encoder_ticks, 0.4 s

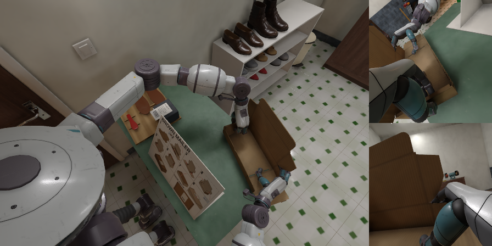R joints 32 46 -24 113 -15 -25 109, 744 -243 833, 63 57 -53, 78 -46 42, 67, tips 24 16 150, 30 104 155, 6 104 154. L joints 110 27 -93 75 110 -69 -67, 783 33 850, 6 17 -98, 32 93 17, 20, tips 22 -40 151, 30 -78 153, 6 -82 153. Torso joints 422. Base. Camera 308 -216 1735, 26 44 -86, 79 -61 -7
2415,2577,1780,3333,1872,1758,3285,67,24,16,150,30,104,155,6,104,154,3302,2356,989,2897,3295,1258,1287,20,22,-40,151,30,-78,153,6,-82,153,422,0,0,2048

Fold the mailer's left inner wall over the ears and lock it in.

2417,2570,1773,3316,1847,1776,3268,78,-2,4,146,32,101,155,6,104,155,3332,2324,936,2904,3231,1253,1333,5,23,-56,147,30,-72,152,6,-77,153,421,0,0,2048
